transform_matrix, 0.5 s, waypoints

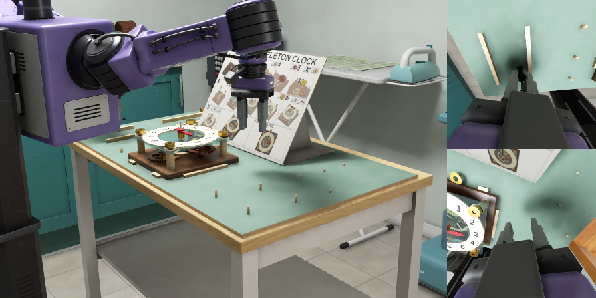R 438 -280 131, 0 0 -100, 32 -95 0, 40. L 400 238 76, 1 -1 -100, -48 -88 0, 18. Base. Camera -593 -1187 501, 68 67 -30, 69 -72 -2
right matrix: 0.948 0.317 -0.003 0.438 0.317 -0.948 -0.001 -0.280 -0.003 0.000 -1.000 0.131; gripper: 0.040
left matrix: 0.879 -0.476 0.009 0.400 -0.476 -0.879 -0.007 0.238 0.011 0.002 -1.000 0.076; gripper: 0.018
base: 0.000 0.000 0.000

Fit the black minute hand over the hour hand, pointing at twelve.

right matrix: 0.948 0.318 -0.003 0.438 0.318 -0.948 -0.002 -0.280 -0.003 0.001 -1.000 0.131
left matrix: 0.879 -0.476 0.008 0.400 -0.476 -0.879 -0.004 0.241 0.009 -0.001 -1.000 0.075; gripper: 0.000
